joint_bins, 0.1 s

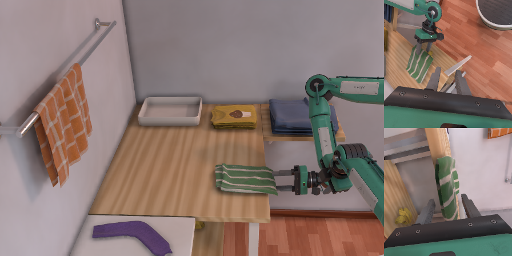R joints 84 28 -136 113 -20 -94 42, 616 -159 775, 100 -2 -8, 8 0 100, 60. L joints 96 49 -90 126 92 -61 -83, 489 83 954, 17 -48 -86, -27 82 -51, 33. Torso joints 535. Base. Camera 759 1150 1807, 11 -85 -51, -99 -10 -6

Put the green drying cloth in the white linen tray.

125 130 132 126 124 130 125 140 128 128 128 128 128 128 128 76 128 128 128 128
